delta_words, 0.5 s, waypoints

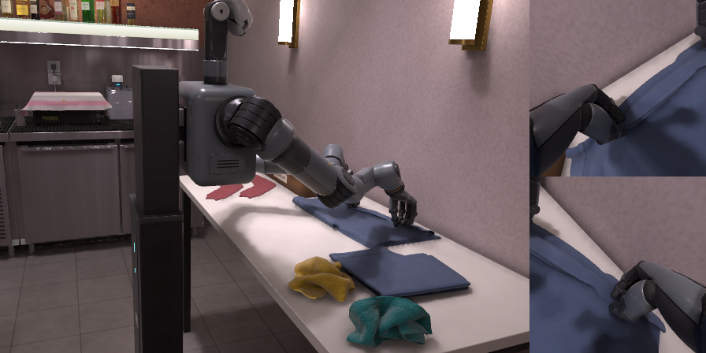R 485 544 1555, 2 100 2, 80 -3 59, 6, tips 17 36 124, 25 58 124, 6 58 124, -14 59 121. L 355 543 1733, 0 100 1, -82 1 -58, 6, tips 17 -35 124, 24 -58 125, 6 -59 125, -14 -58 121. Base. Camera 1367, 1 25 97, 100 -4 0

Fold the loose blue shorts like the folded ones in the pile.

R right 11 down 1 away 4 tipaway 1 cw 2 tipright 1 open 1t500499500i500502501m500501500r500500500 L right 12 down 1 away 6 tipaway 0t500500499i500500500m500501500r500499500 B500500500
